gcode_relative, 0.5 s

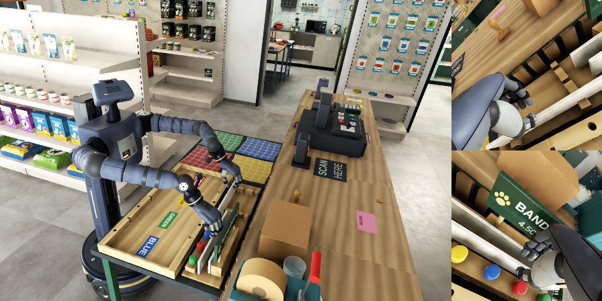R 718 -266 113, 0 0 -100, 100 5 0, 18, tips 15 30 125, 21 63 125, 4 63 125, -12 64 122, -28 66 109. L 678 43 105, 0 0 -100, -100 -4 0, 15, tips 16 -35 123, 21 -63 124, 4 -66 124, -12 -66 122, -28 -68 109. Base. Camera 1049 -1034 929, -31 82 -49, 92 38 5

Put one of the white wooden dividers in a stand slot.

T1 G91 G1 X4.8 Y-0.1 Z-26.0 A0.0 B0.1 C-0.5 S17.5
T2 G91 G1 X0.7 Y-0.1 Z-23.9 A0.0 B0.0 C0.0 S21.2
T2 M100 (thumb) -1.6 15.8 5.4
T2 M100 (index) 0.0 -7.6 3.2
T2 M100 (middle) 0.0 -2.8 1.7
